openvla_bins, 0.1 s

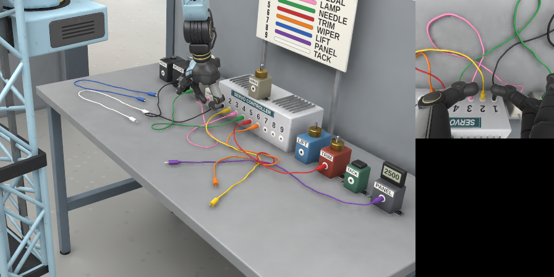R 1 -117 1967, 10 80 59, -61 -42 67, 22, tips 0 -24 158, 30 124 157, 0 21 160, -30 124 157. Camera 866, 4 -89 -45

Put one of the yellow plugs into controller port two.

136 128 136 126 130 124 17 128 132 126 128 124 130 128 121 125 128 126 130
